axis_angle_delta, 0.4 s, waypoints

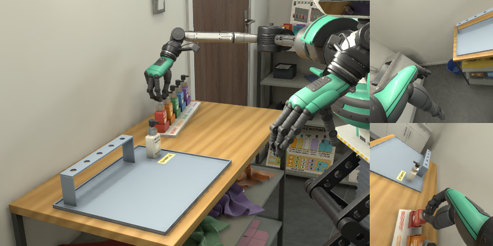R 553 -457 135, 5 3 -100, 77 64 6, 9, tips 17 34 124, 25 56 125, 6 60 124, -10 43 56, -22 42 50. L 369 364 275, 0 0 -100, -100 0 0, 96, tips 15 12 123, 21 -106 124, 4 -106 125, -13 -107 122, -28 -104 102. Base. Camera 720 1173 636, -14 -93 -34, -99 16 -3

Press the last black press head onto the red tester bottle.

right position: 0.0 0.0 -0.9; rotation: 0.00 0.32 0.95 1.6; gripper: 0.0; thumb: -0.1 1.5 -0.5; index: -0.2 -0.7 -0.3; middle: 0.0 -0.7 -0.2; ring: 0.0 -0.1 0.0; little: 0.1 0.0 0.0
left position: 0.1 0.0 0.0; rotation: 0.22 0.97 0.07 0.1
base: 0.0 0.0 0.0
